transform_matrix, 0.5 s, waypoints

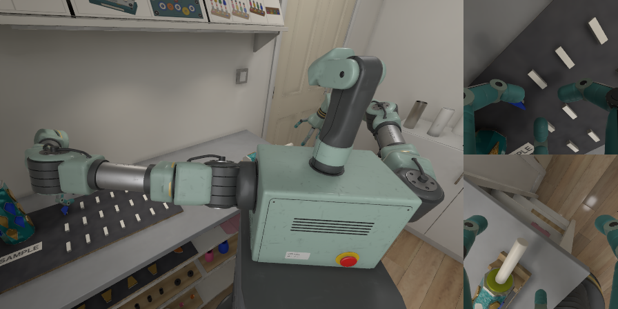R 726 -205 137, 29 24 -93, -71 -59 -37, 138, tips 0 -77 147, 67 39 146, -67 39 146. L 234 769 65, 0 -1 -100, 45 -89 1, 43, tips 0 30 133, 25 -14 133, -26 -15 133. Base. Camera -335 196 659, 84 0 -54, 3 -100 5
right matrix: 0.640 -0.712 0.289 0.726 -0.769 -0.593 0.238 -0.205 0.002 -0.375 -0.927 0.137; gripper: 0.138; thumb: 0.000 -0.077 0.147; index: 0.067 0.039 0.146; middle: -0.067 0.039 0.146
left matrix: 0.894 0.447 -0.001 0.234 0.447 -0.894 -0.012 0.769 -0.006 0.011 -1.000 0.065; gripper: 0.043; thumb: 0.000 0.030 0.133; index: 0.025 -0.014 0.133; middle: -0.026 -0.015 0.133
base: 0.000 0.000 0.000

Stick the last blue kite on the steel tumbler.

right matrix: 0.640 -0.713 0.289 0.726 -0.769 -0.593 0.238 -0.205 0.001 -0.374 -0.927 0.136; thumb: 0.000 -0.078 0.147
left matrix: 0.820 0.572 0.003 0.208 0.572 -0.820 0.002 0.823 0.004 0.000 -1.000 0.024
